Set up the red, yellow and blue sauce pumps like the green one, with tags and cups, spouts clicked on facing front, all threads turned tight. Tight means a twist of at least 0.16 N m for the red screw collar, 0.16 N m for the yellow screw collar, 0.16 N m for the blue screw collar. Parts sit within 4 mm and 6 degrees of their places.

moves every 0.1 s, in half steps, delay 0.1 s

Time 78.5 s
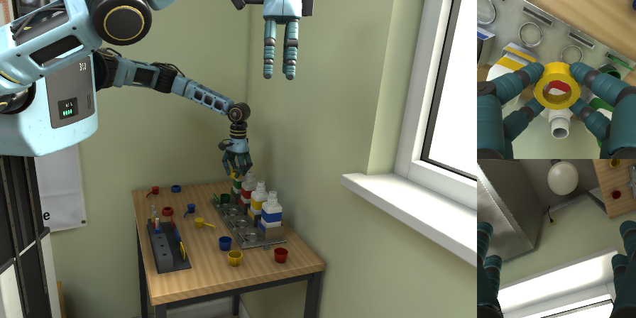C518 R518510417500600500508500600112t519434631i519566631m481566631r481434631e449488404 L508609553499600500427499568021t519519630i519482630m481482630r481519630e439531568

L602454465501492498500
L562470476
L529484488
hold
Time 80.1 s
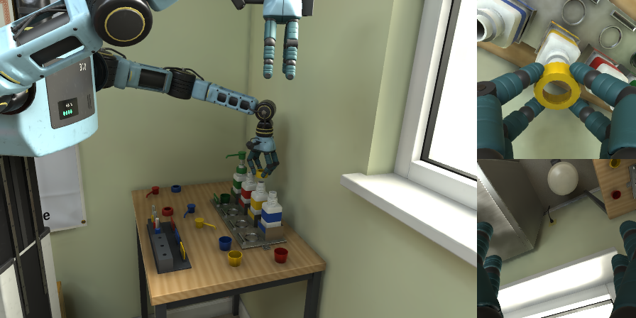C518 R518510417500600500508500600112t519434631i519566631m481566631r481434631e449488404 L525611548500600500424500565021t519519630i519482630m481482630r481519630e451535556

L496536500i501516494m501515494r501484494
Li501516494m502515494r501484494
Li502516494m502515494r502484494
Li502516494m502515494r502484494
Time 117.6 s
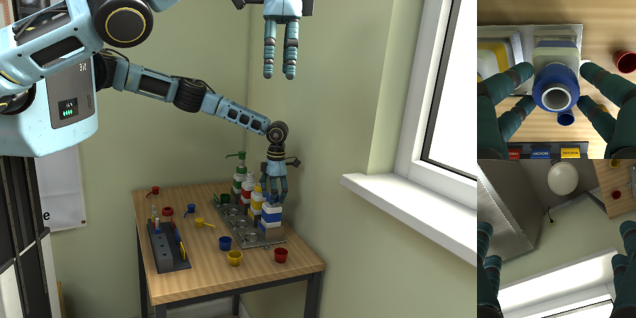C518 R518510417500600500508500600112t519434631i519566631m481566631r481434631e449488404 L533621525500600499550500413041t519529631i519471631m481472632r481529632e461539534

L495498497500356500500
L494498499500356500500
L494498499500356500500
L494496499500356500500
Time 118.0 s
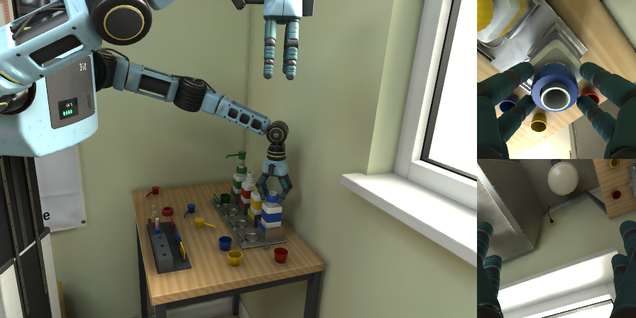C518 R518510417500600500508500600112t519434631i519566631m481566631r481434631e449487404 L533621525500600499597500477041t519529631i519471631m481472632r481529632e461539535

L495496497500356500500
L495496497500356500500
L495498497500356500500
L494498499500380500500
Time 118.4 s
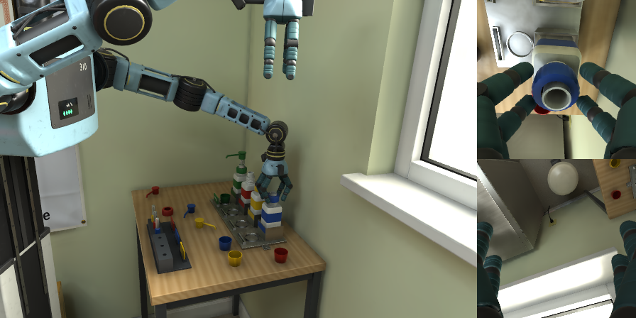C518 R518510417500600500508500600112t519434631i519566631m481566631r481434631e449487404 L533621525501600499584500555041t519529631i519471631m481472632r481529632e461539535

L494498499500422500500
hold
hold
L496496498t500495500i500505500m500506500r500494500
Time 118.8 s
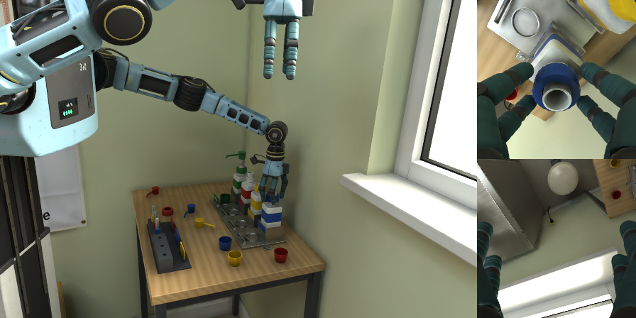C518 R518510417500600500508500600112t519434631i519566631m481566631r481434631e449487404 L533621525501600500552500585041t519529631i519471631m481472632r481529632e461539536

hold
Lt500495500i500505500m500507500r500494500
Lm500502500r500497500
Lt500496499i500507498m500508498r500493498
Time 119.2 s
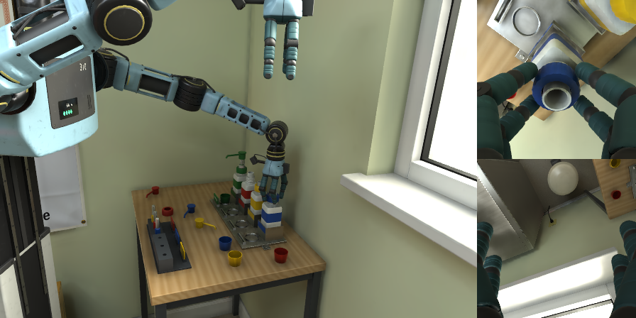C518 R518510417500600500508500600112t519434631i519566631m481566631r481434631e449487404 L533621525501600500552500585031t519523631i519476631m481478632r481523631e461539535

Lt500491497i500514496m500515495r500486495
Lt500488496i500518494m500519493r500482494
Li500515495m500516494r500485495
L495496497500524500500m500514495
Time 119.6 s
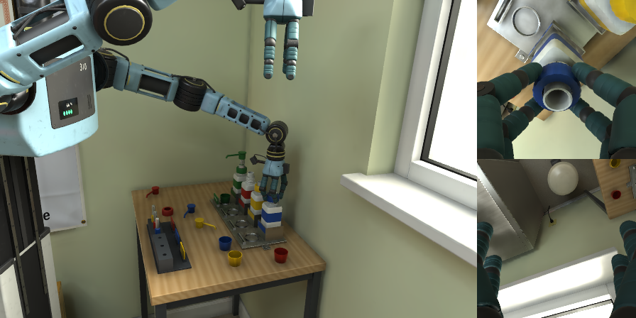C518 R518510417500600500508500600112t519434631i519566631m481566631r481434631e449487404 L533621525501600500552500585024t519521630i519480630m481482631r481519630e461539535

L495496497500568500500
L495498497500608500500
L496498500500632500500
L496498500501640498500t499489497i500517494m500516494r500484494
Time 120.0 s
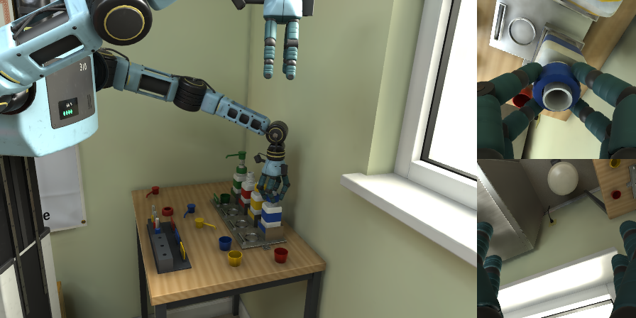C518 R518510417500600500508500600112t519434631i519566631m481566631r481434631e449487404 L533621525500600499585500552024t519520630i519480630m481482631r481519630e461539535

L496498500501644498500m500517493r500483494
L496498498501644498500
L496498498500644500500
L496498498500644500500
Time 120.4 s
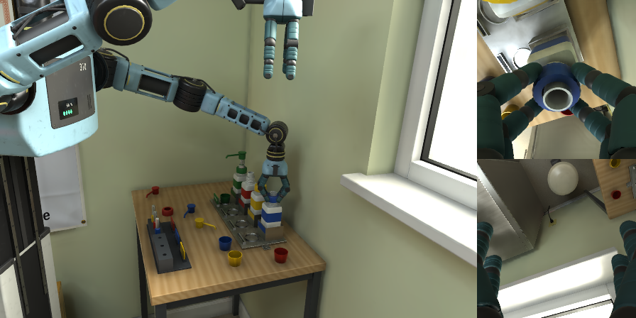C518 R518510417500600500508500600112t519434631i519566631m481566631r481434631e449487404 L533621525500600499597500474024t519520630i519480630m481482631r481519630e461539534

L496496498500644500500
L496496498501644498500
L495498497501644498500
L495498497500644500500
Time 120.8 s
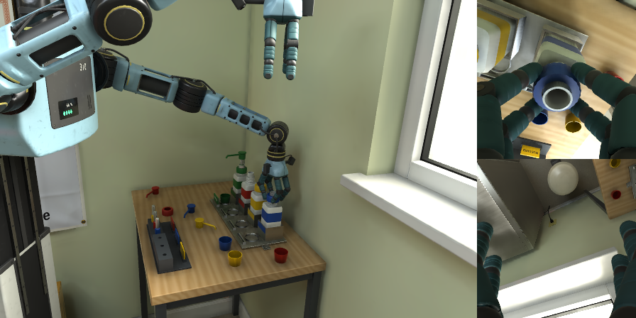C518 R518510417500600500508500600112t519434631i519566631m481566631r481434631e449487404 L533621525500600500547500412024t519520630i519480630m481482631r481519630e461540534

L495498497500642500500
L496498498500642500500
L496498498500644500500
L496498498500644500500
